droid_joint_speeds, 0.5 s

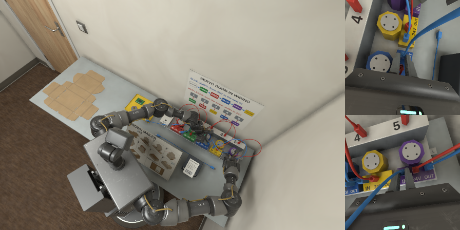R joints 84 34 -112 74 -31 -10 107, 720 -264 64, 54 21 -81, 38 -93 1, 14. L joints 77 -1 -96 53 -43 2 74, 657 -98 65, 23 -54 -81, -93 -38 -1, 14. Torso joints 756. Base. Camera 79 -288 1404, 33 35 -88, 80 -60 6

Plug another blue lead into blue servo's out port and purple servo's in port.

[0.02, 0.02, 0.01, 0.05, -0.03, -0.02, 0.01, 1.00, 0.02, 0.02, 0.02, 0.06, -0.02, -0.03, 0.02, 1.00, 0.002, 0.000, 0.000, 0.000]
